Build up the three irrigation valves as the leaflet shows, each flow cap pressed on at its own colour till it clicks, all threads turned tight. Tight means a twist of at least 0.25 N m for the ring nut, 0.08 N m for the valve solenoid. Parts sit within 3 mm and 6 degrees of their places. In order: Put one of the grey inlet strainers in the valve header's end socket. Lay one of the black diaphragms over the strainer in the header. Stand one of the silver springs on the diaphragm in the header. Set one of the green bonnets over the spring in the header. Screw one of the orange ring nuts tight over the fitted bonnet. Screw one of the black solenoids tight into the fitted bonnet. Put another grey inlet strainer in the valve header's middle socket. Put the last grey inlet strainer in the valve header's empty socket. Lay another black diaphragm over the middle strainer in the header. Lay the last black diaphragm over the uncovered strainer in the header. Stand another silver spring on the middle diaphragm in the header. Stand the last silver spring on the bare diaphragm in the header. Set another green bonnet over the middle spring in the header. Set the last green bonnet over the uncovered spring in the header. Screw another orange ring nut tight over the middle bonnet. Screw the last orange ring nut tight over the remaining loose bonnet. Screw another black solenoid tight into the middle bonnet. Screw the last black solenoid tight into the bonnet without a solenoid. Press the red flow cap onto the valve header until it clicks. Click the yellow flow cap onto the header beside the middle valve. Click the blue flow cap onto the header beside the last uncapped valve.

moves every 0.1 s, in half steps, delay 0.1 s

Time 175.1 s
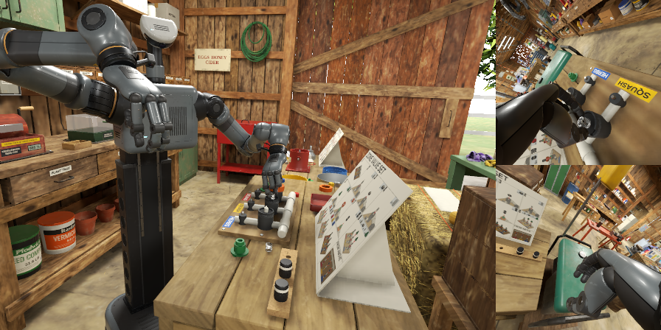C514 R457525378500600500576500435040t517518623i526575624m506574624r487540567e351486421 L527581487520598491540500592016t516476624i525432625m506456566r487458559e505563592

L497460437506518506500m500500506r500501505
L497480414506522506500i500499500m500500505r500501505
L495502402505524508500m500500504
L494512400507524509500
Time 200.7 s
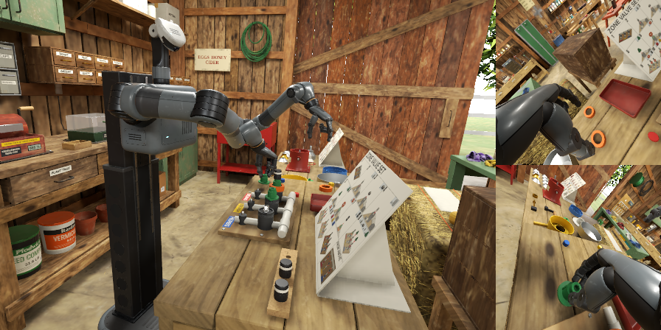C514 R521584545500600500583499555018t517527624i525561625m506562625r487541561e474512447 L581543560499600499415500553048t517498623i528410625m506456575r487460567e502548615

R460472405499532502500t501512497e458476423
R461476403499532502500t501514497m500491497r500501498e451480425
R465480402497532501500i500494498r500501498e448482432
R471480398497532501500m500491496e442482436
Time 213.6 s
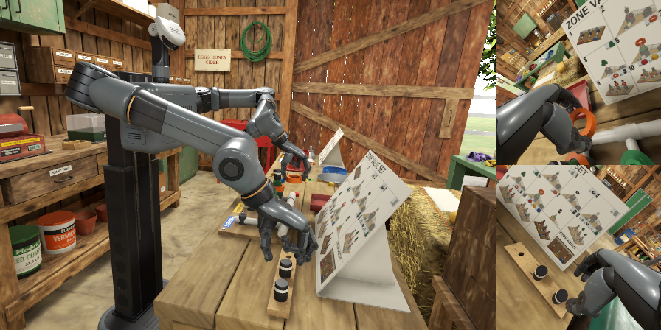C514 R523580378500600500600500502045t516516624i526577625m506577625r487540567e420502405 L541571496500600500401500489051t517488624i527420624m506421625r486457556e521506584

L417492453502492501500e501492432
L442512466
L468530482
L489522494499500502500
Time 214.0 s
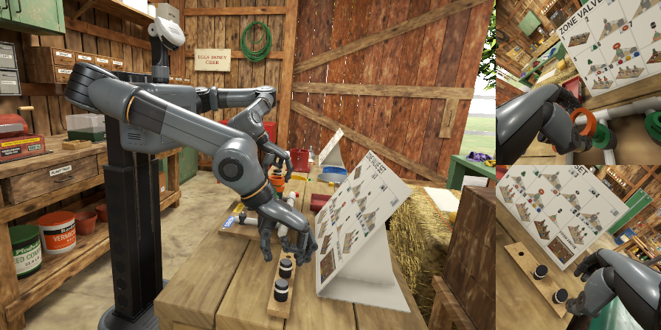C514 R523580378500600500600500502045t516516624i526577625m506577625r487540567e420502405 L528573488500600501401501485051t517488624i527420624m506421625r486457556e521507572

hold
L500500500
hold
hold
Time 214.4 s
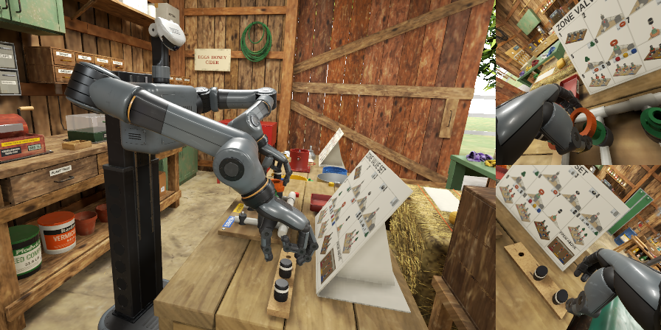C514 R523580378500600500600500502045t516516624i526577625m506577625r487540567e420502405 L527574488500600500401500485051t517488624i527420624m506421625r486457556e521507572

hold
L498500499
L494502498503500499500
L491504497
L491506495
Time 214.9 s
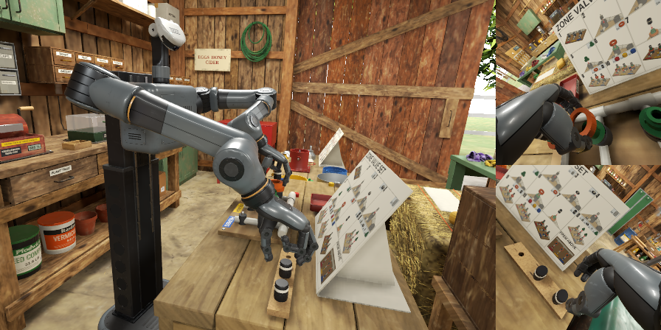C514 R523580378500600500600500502045t516516624i526577625m506577625r487540567e420502405 L527574488500600501401500485051t517488624i527420624m506421625r486457556e521508571

L496508499
L500510500
L502510501
L499510502
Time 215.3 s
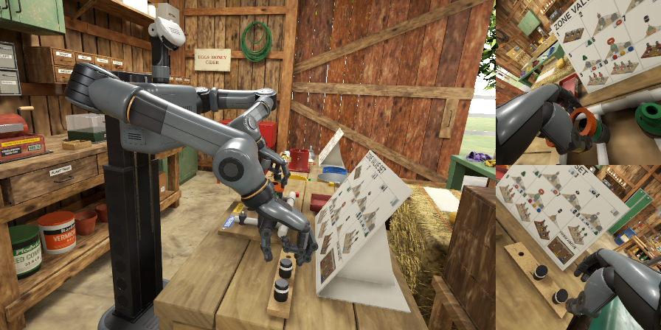C514 R523580378500600500600500502045t516516624i526577625m506577625r487540567e420502405 L526576487500600501401501485051t517488624i527420624m506421625r486457556e521509570

L497510501
L500510500
L500510500
L499510502
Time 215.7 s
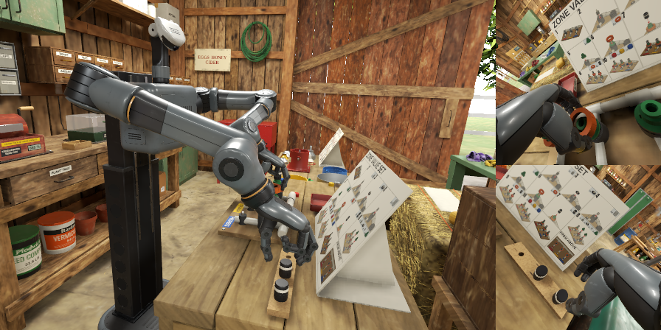C514 R523580378500600500600500502045t516516624i526577625m506577625r487540567e420502405 L526578487500600502401501485051t517488624i527420624m506421625r486457556e521510570

L500510500
L500510500
L500508500
L500508500
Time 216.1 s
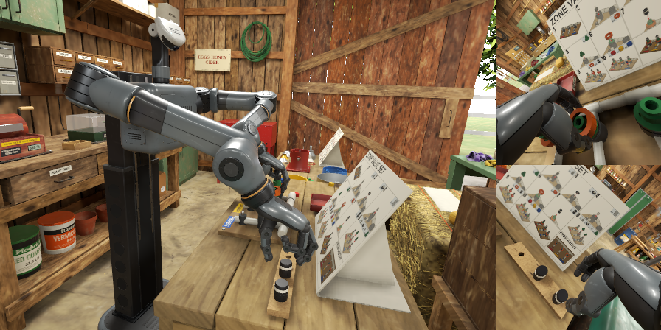C514 R523580378500600500600500502045t516516624i526577625m506577625r487540567e420502405 L526581487500600502401501485051t517488624i527420624m506421625r486457556e521511570

L499510502
L499510502
L500510500
L500510500
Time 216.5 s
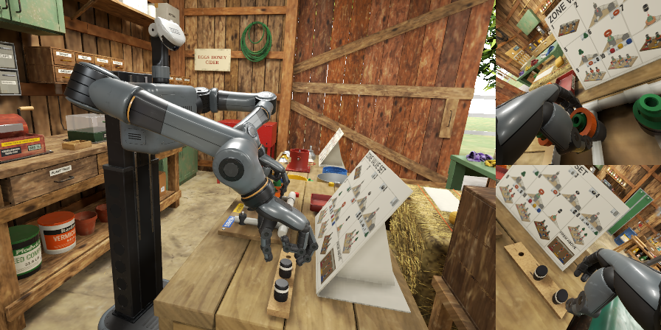C514 R523580378500600500600500502045t516516624i526577625m506577625r487540567e420502405 L526583487500600501401500485051t517488624i527420624m506421625r486457556e521513569

L500510500
L500510500
L499510502
L497508501e500500494
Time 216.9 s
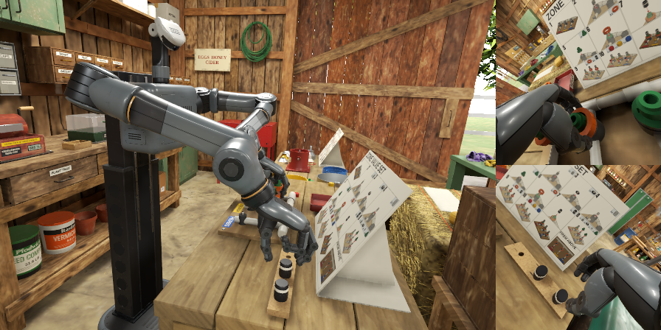C514 R523580378500600500600500502045t516516624i526577625m506577625r487540567e420502405 L526585487500600502401501485051t517488623i527420624m506420625r486457556e521514569

L500500500
hold
hold
hold
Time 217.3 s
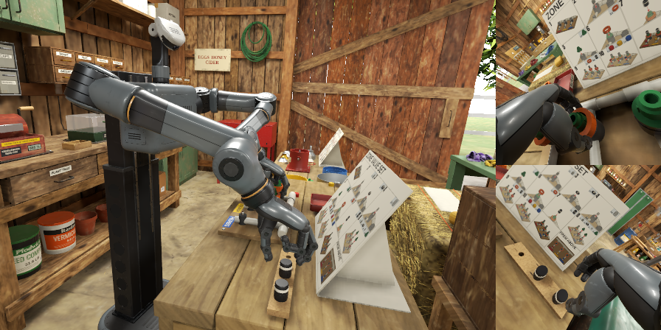C514 R523580378500600500600500502045t516516624i526577625m506577625r487540567e420502405 L526585487500600501401500485051t517488623i527420624m506420625r486457556e521513569

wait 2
L498500499502546501500
L497500501501592503500
L497500501499606504500
L497500503499598504500e494476581
